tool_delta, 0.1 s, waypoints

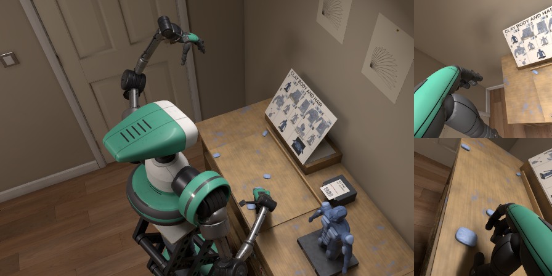R 98 1579 982, -9 100 5, -3 -5 100, 26, tips 16 18 106, 16 75 107, 6 43 74, -10 40 66, -21 39 60. L -147 1004 1392, 0 100 0, -74 0 -68, 96, tips 15 12 123, 21 -106 124, 4 -106 125, -13 -107 122, -28 -104 102. Base. Camera 1633, -6 74 67, 100 9 0

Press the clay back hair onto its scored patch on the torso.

R510512523506489492501t499500500i500500500m500500499r500499499l500500500 L500501500 B500500500
